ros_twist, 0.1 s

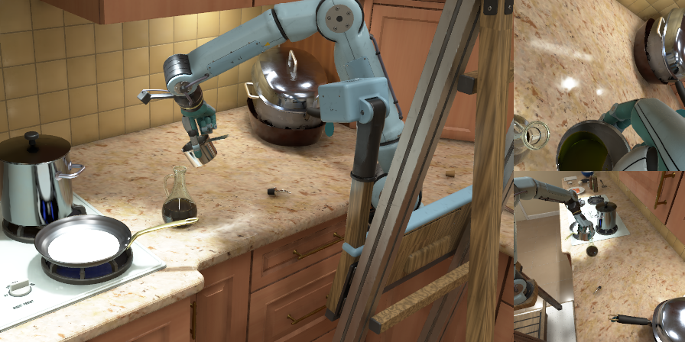R 639 199 1138, -25 -12 -96, 73 -68 -11, 70, tips 16 4 124, 24 89 125, 6 89 125, -10 43 56, -22 41 51. Camera -617 1159 1810, 67 -62 -42, -66 -75 6

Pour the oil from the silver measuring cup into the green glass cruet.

twist: {linear: {x: 0.000, y: 0.000, z: 0.000}, angular: {x: 0.00, y: 0.00, z: 0.00}}
gripper: {position: 0.055}
thumb: {thumb_x: 0.000, thumb_y: 0.000, thumb_z: 0.000}
index: {index_x: 0.000, index_y: 0.000, index_z: 0.000}
middle: {middle_x: 0.000, middle_y: 0.000, middle_z: 0.000}
ring: {ring_x: 0.000, ring_y: 0.000, ring_z: 0.000}
little: {little_x: 0.000, little_y: 0.000, little_z: 0.000}
